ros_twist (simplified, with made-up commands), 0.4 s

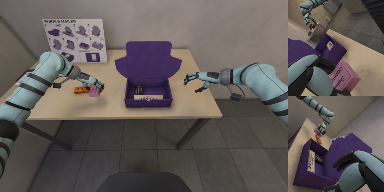R 503 -216 966, 19 32 -93, 46 80 38, 48, tips 13 9 104, 18 70 105, 4 70 105. L 549 254 894, 12 -4 -99, 0 100 -4, 45, tips 13 -8 104, 18 -66 105, 4 -66 105. Base. Head 0 42. Camera 160 0 1330, 62 0 -78, 0 -100 0

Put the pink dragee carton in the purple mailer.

right_twist: {linear: {x: 0.000, y: -0.001, z: 0.000}, angular: {x: 0.00, y: 0.00, z: 0.00}}
right_gripper: {position: 0.048}
right_thumb: {thumb_x: 0.000, thumb_y: 0.000, thumb_z: 0.000}
right_index: {index_x: 0.000, index_y: 0.000, index_z: 0.000}
right_middle: {middle_x: 0.000, middle_y: 0.000, middle_z: 0.000}
left_twist: {linear: {x: 0.039, y: -0.227, z: 0.038}, angular: {x: -0.01, y: 0.01, z: 0.00}}
left_gripper: {position: 0.030}
left_thumb: {thumb_x: 0.000, thumb_y: 0.000, thumb_z: 0.000}
left_index: {index_x: 0.000, index_y: 0.000, index_z: 0.000}
left_middle: {middle_x: 0.000, middle_y: 0.000, middle_z: 0.000}
cmd_vel: {linear: {x: 0.000, y: 0.000}, angular: {z: 0.000}}
head: {pan: 0.00, tilt: 0.00}
